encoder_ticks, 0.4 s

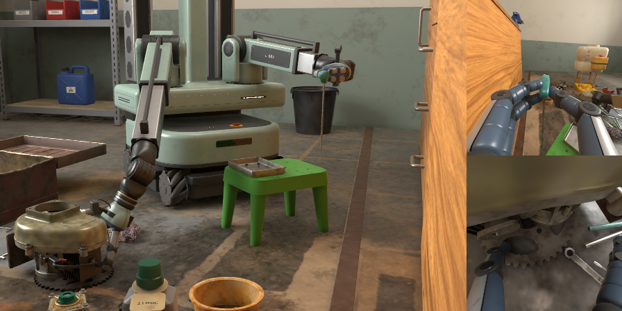R joints 26 64 260 -37 -53 163, 601 -573 24, 2 -54 -84, -98 -16 9, 126, tips 0 -65 148, 12 102 130, -12 102 130. L joints 15 83 51 93 -65 -8, 658 103 469, 64 -77 0, -77 -64 0, 5, tips 0 13 145, 12 -10 145, -12 -8 146. Torso joints 18. Camera 1989 -900 585, -87 45 -21, 46 89 0
2347,2775,260,1629,1442,3897,126,0,-65,148,12,102,130,-12,102,130,2217,2990,51,3111,1308,1957,5,0,13,145,12,-10,145,-12,-8,146,18

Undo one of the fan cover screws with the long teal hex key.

2329,2769,263,1632,1440,3858,126,0,-85,140,12,101,130,-12,102,129,2216,2990,51,3111,1309,1958,0,0,-4,137,12,6,137,-12,7,138,17
